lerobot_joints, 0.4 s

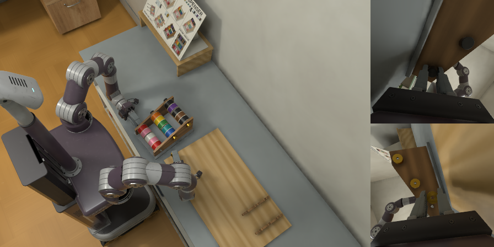R joints 32 40 59 81 -104 -73 -89, 375 -142 59, 30 90 -30, -10 -28 -95, 27. L joints 31 49 62 75 -114 -83 -81, 308 102 58, 12 -99 -7, 27 -4 96, 23. Torso joints 660. Base. Camera 86 -603 1548, 26 35 -90, 83 -55 2
{"right_j1.pos": 32.2, "right_j2.pos": 39.8, "right_j3.pos": 58.7, "right_j4.pos": 81.0, "right_j5.pos": -103.7, "right_j6.pos": -72.7, "right_j7.pos": -89.2, "right_grip.pos": 29, "left_j1.pos": 31.4, "left_j2.pos": 49.0, "left_j3.pos": 62.3, "left_j4.pos": 75.4, "left_j5.pos": -114.1, "left_j6.pos": -83.3, "left_j7.pos": -80.6, "left_grip.pos": 25, "t1.pos": 659.8, "forward.pos": 0.0, "left.pos": 0.0, "turn_left.pos": 0.0}

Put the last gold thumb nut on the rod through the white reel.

{"right_j1.pos": 37.7, "right_j2.pos": 43.5, "right_j3.pos": 62.2, "right_j4.pos": 83.9, "right_j5.pos": -103.3, "right_j6.pos": -77.5, "right_j7.pos": -87.8, "right_grip.pos": 0, "left_j1.pos": 31.2, "left_j2.pos": 48.8, "left_j3.pos": 62.3, "left_j4.pos": 75.4, "left_j5.pos": -114.0, "left_j6.pos": -82.9, "left_j7.pos": -80.7, "left_grip.pos": 0, "t1.pos": 659.8, "forward.pos": 0.1, "left.pos": 0.0, "turn_left.pos": 0.0}
